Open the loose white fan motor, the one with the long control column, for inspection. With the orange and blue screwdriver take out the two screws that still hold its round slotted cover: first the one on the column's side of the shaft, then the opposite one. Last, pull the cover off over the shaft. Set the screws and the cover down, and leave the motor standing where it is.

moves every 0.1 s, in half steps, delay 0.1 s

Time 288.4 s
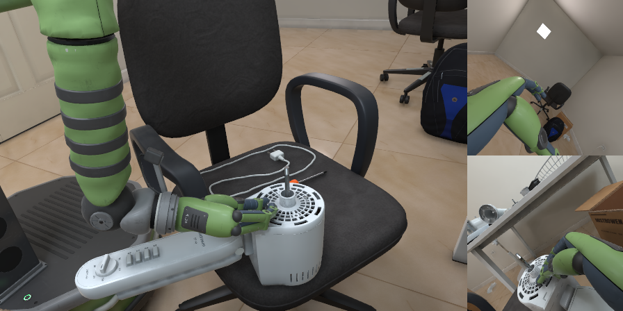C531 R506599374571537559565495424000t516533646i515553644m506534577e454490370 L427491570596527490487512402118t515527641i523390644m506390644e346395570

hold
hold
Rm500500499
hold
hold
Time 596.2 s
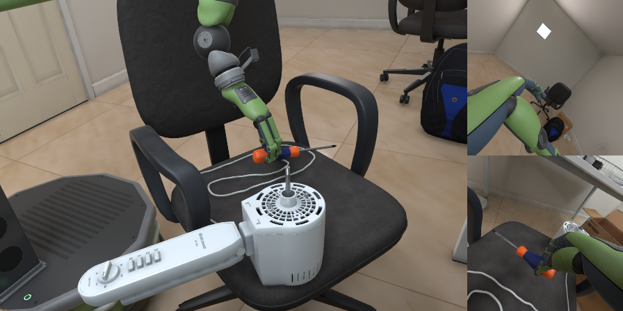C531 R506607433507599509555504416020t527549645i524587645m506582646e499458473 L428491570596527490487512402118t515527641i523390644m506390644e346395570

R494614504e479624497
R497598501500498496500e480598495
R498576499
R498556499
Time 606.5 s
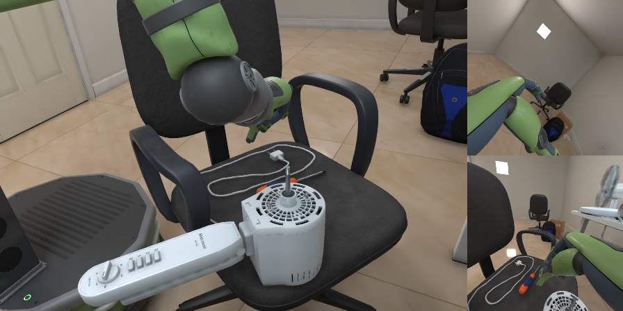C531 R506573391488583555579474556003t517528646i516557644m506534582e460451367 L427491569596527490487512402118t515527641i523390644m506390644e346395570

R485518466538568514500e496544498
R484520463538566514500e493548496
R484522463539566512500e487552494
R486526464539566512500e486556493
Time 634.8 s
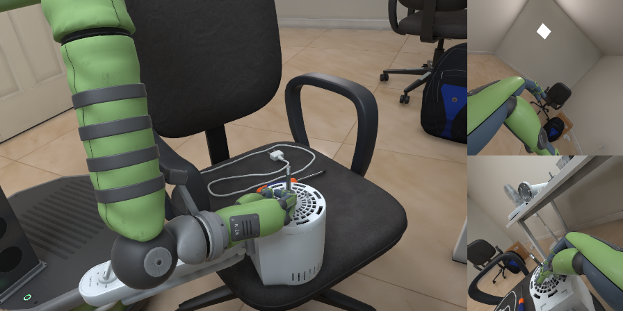C531 R509593375524537590597493477000t517532646i515555644m506533580e454496373 L427491569596527490487512402118t515527641i523390644m506390644e346395570

R497492501
hold
hold
hold
R485478499498496499500t499498500i500498500
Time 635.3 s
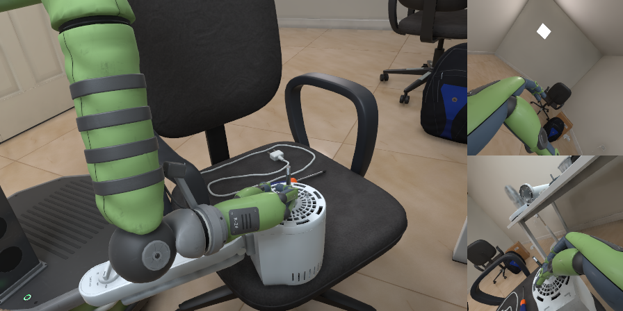C531 R509591375524537590597493477001t517529646i515557644m506533581e455493372 L427491569596527490487512402118t515527641i523390644m506390644e346395570

R473460500495488497500
R473450500484472492500t498498500
R481456502476456486500
R493466505470442483500
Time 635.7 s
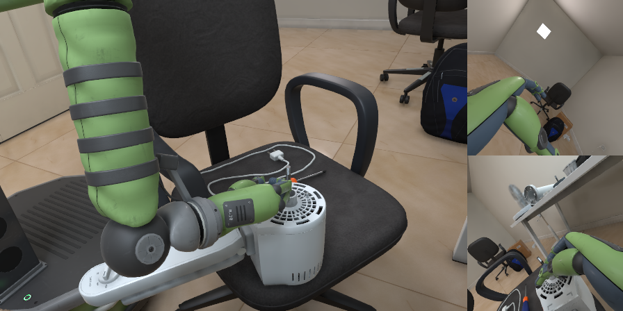C531 R506587375519540590598491483000t517529646i515555644m506533581e456488371 L427491569596527490487512402118t515527641i523390644m506390644e346395570

R498470508467436482500
R500474509466432483500e547486532
R502474510464432482500
R502474510465432481500
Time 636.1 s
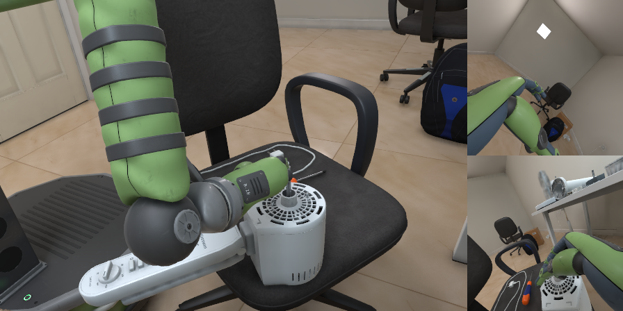C531 R504583376499552585598483512000t516529646i515555644m506533581e462484373 L427491569596527490487512402118t515527641i523390644m506390644e346395570

R501476512465432481500
R500474513465432481500
R499476515465432481500
R497476516464432482500t499498499
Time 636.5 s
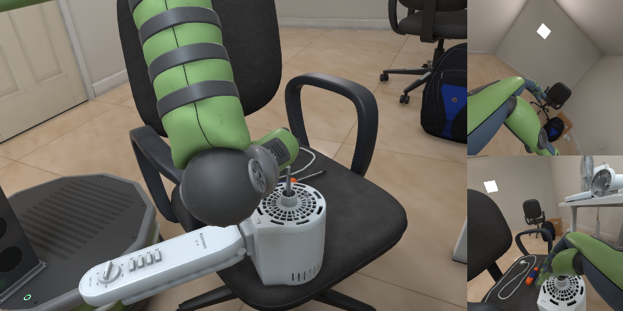C531 R503580376474571565581479555000t516529646i515555644m506533581e471478379 L428491569596527490487512402118t515527641i523390644m506390644e346395570

R497476516464434482500
R497476516465434481500
R495478515468432480500
R496480513471432477500e554430571
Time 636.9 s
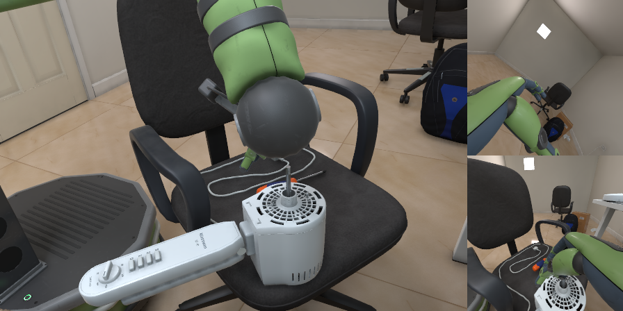C531 R502578377463585538554486583000t517531646i515555644m506533581e481467388 L428491570596527490487512402118t515527641i523390644m506390644e346395570

R497482514475430474500
R499484511481430471500t498496500
R502486510489430468500
R504492506494430466500
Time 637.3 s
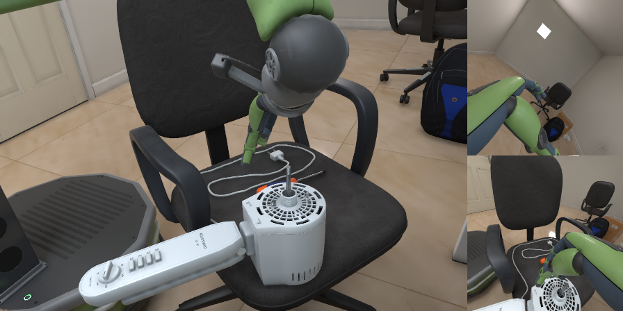C531 R502576378466594511518495598000t517531646i515555644m506533581e489455398 L428492570596527490487512402118t515527641i523390644m506390644e345395570

R505494503500432464500
R507498504501432465500
R506500501504432464500e488462483
R506510501505436467500e465464445
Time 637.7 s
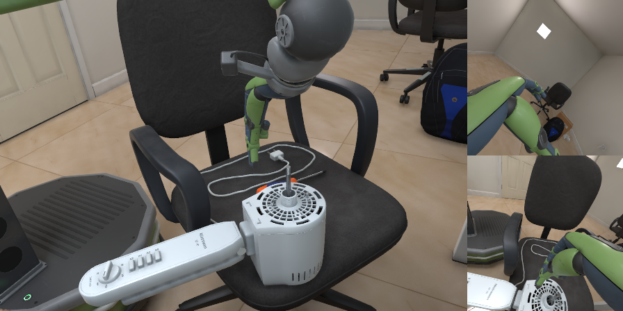C531 R504575378481598500484497599000t517529646i515555644m506533581e491448403 L428491570596527490487512402118t515527641i523390644m506390644e345395570

R507516499504440469500e442470409
R514532498503452475500e443500412
R519552498502464479500e460538432
R518564500502478487500e476562457
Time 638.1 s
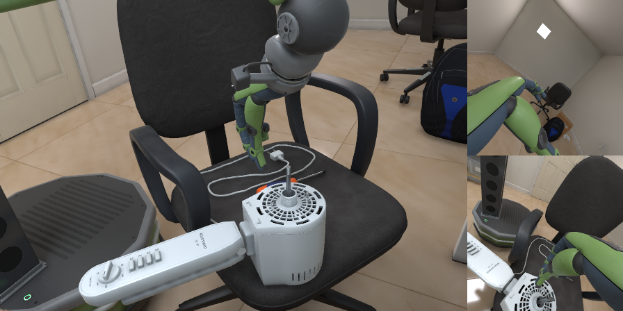C531 R506578378500600499448501585000t517529646i515555644m506533581e484444392 L428491570596527490487512402118t515527641i523390644m506390644e345395570

R513566500e483568472
R508550502e485554480
hold
R500510500
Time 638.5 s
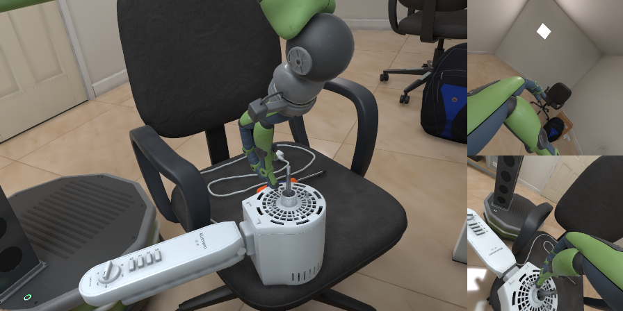C531 R509587378506600500440503580000t517529646i515555644m506533581e481453387 L428492570596527490487512402118t515527641i523390644m506390644e345395570

hold
hold
hold
R499506497500494500500t499501499i500497500
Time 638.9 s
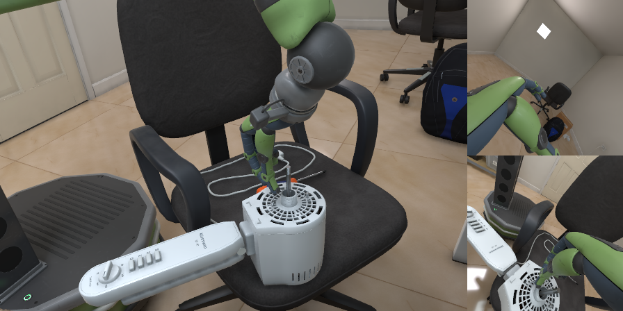C531 R509590378506600500440503580000t517529646i515555644m506533581e480455386 L428491570596527490487512402118t515527641i523390644m506390644e345395570

R498514495502488501500i500499499m500501500e500528500
R500522496502486501500i500499499m500501498e495536496
R502526496t498499500m500501501e491540491
R501522498t498499499i500499500m500500499e491532491
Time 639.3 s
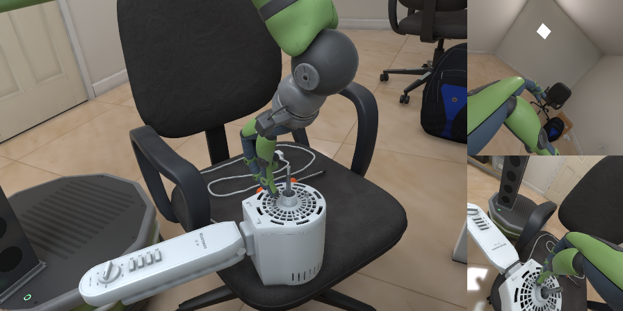C531 R510592378505600501436502577000t517533646i516554643m506534580e480457386 L428491570596527490487512402118t515527641i523390644m506390644e345395570

R501518498m500500499e489526490
R500512500m500500498e491520491
Rt498496500i499499501m500500501e493514492
hold
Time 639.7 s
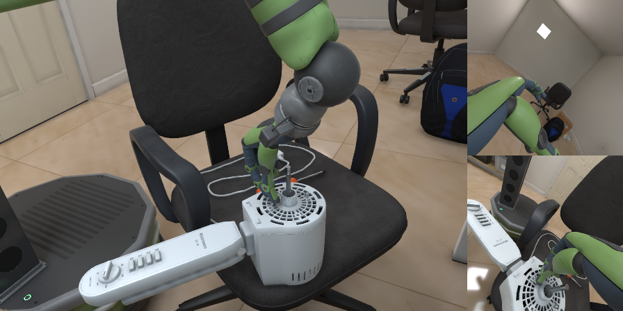C531 R510596378505600501435502576000t517534646i516553643m506534580e478462384 L428491570596527490487512402118t515527641i523390644m506390644e346395570

hold
Ri500499500
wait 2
R500500500
R501502498
R503504499
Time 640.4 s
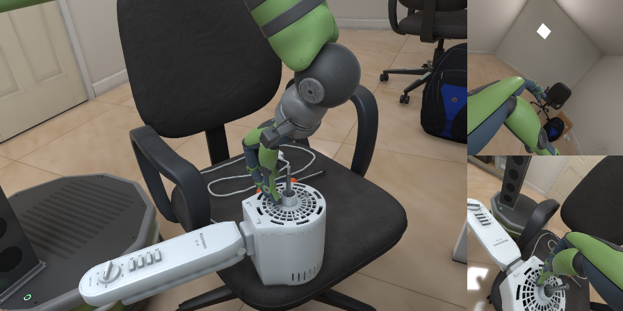C531 R510596378505600501435502576000t516532646i515553644m506533580e478463384 L428491570596527490487512402118t515527641i523390644m506390644e346395570

R502504501
R500504500
hold
R498502499
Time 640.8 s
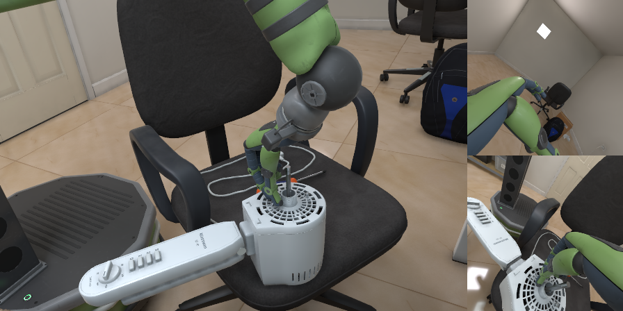C531 R510597378505600501435502576000t516532646i515553644m506533580e478464384 L428491570596527490487512402118t515527641i523390644m506390644e346395570

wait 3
Rt498498500
hold
Rt497498500
hold
Ri501499500
hold
hold
Rt497499500
hold
Ri499500500
Rt497498500
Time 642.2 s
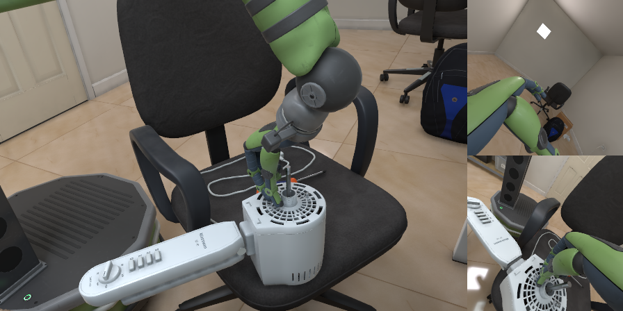C531 R510597378505600501435502576000t515531646i515552644m506533581e478464384 L428491570596527490487512402118t515527641i523390644m506390644e346395570

hold
Rt496498500
hold
hold
Rt497498499m500501501
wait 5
Rt496497499m499500501
hold
hold
hold
hold
Ri501500500
Rt497496500
Rm499501501
hold
Rt498497499
Ri501500499
hold
Ri501500500
hold
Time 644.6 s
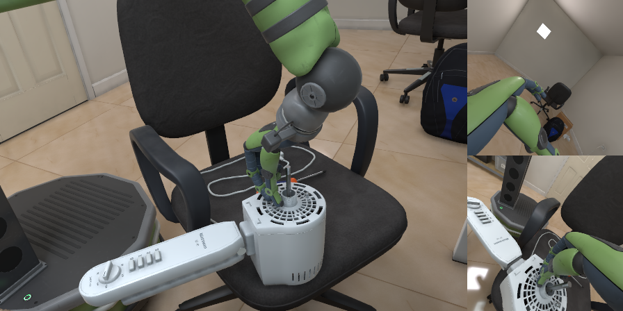C531 R510597378505600501435502576000t515532646i518552644m504534581e478464384 L428491570596527490487512402118t515527641i523390644m506390644e346395570

hold
hold
Ri499500500
hold
hold
hold
hold
Rt498496500
hold
hold
Rm499500500
hold
Rt498498500
Rt499498500i501500500
hold
hold
Rt498499500
hold
hold
hold
hold
Rt499499499
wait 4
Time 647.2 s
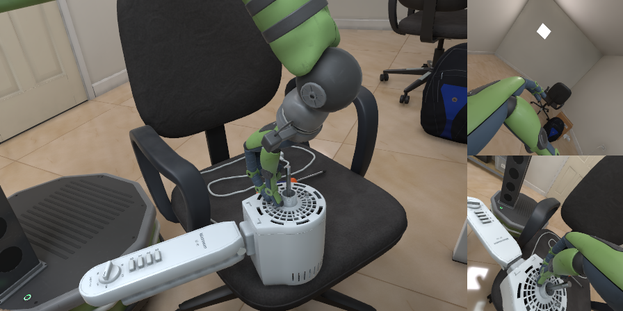C531 R510597378505600501435502576000t515531646i518552644m503534581e478464384 L428491570596527490487512402118t515527641i523390644m506390644e346395570

hold
Rt499497500
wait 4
R497498501499494497500
R497498501495488496500e499492497
R497498501494482495500
R497498501494480495500e499490497
R497498501495484496500
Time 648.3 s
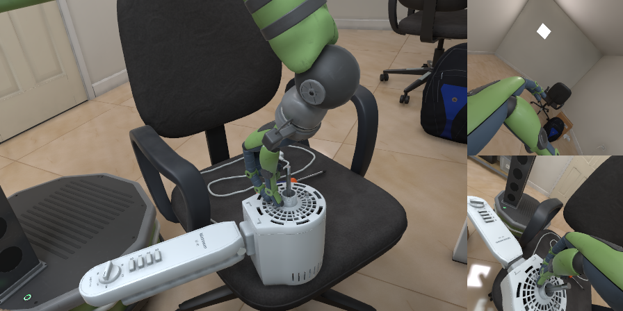C531 R510597378507600500431505573000t515531646i518552644m503534581e478463384 L428491570596527490487512402118t515527641i523390644m506390644e346395570

Rt498499499
Rm499500500
Rt499500500
hold
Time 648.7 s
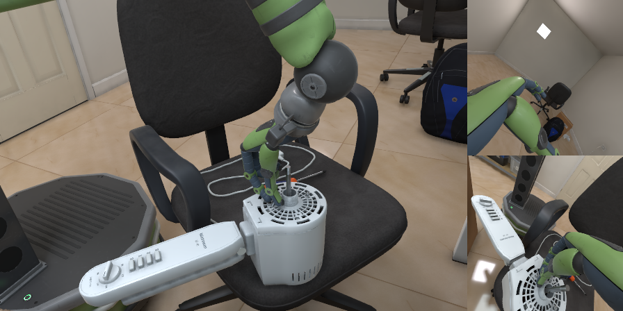C531 R510597378509600499427507568000t515531646i518552644m503534581e478462383 L428491570596527490487512402118t515527641i523390644m506390644e346395570

Rt500499500
hold
hold
R498492499i501500500
R497486501m499500500
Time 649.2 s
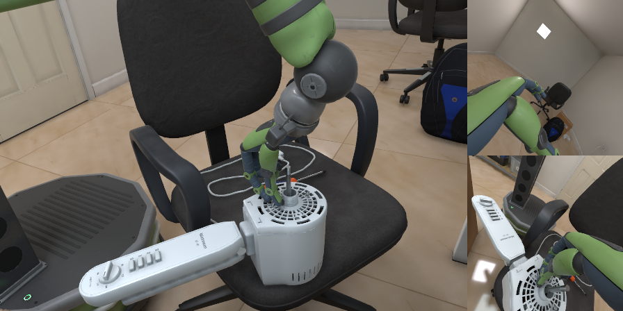C531 R510597378509600499427507568000t515531646i518552644m502534581e478462383 L428491570596527490487512402118t515527641i523390644m506390644e346395570

R496478500
R494470499
R492468498
R492468498
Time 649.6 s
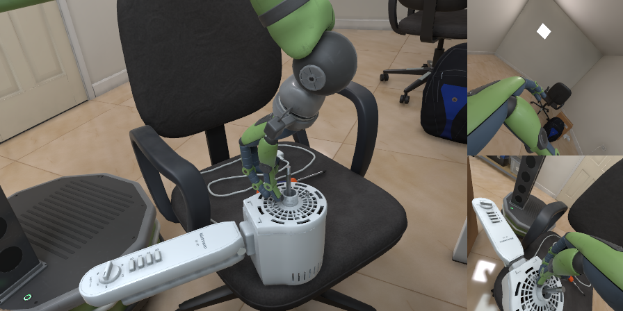C531 R510594378509600498427507568000t515531646i520552644m502534581e478459383 L428491570596527490487512402118t515527641i523390644m506390644e346395570

R494476499
hold
R498492499
hold
